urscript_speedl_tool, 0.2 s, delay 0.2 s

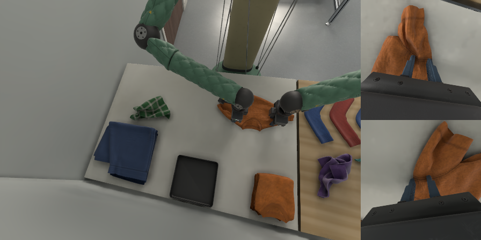R 175 866 335, 0 100 0, 21 0 98, 30. L 362 866 308, 0 100 1, -22 1 -98, 30. Base. Camera 881, -12 93 36, 99 13 0

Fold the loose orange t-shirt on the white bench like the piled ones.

speedl(in_tool([0.000, 0.000, 0.000, 0.00, 0.00, 0.00]), a=5) # right
rq_move(193) # right
speedl(in_tool([0.000, 0.000, 0.000, 0.00, 0.00, 0.00]), a=5) # left
rq_move(195) # left
set_base([0.000, 0.000, 0.00])
